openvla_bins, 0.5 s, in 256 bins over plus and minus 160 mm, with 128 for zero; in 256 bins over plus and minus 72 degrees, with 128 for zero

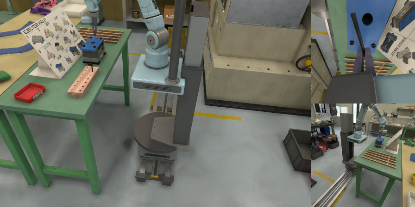R -400 -483 1523, -7 81 58, -96 10 -25, 5. Base. Camera 1597, 4 -77 -63

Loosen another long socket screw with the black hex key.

141 129 123 118 181 170 0 128 128 128
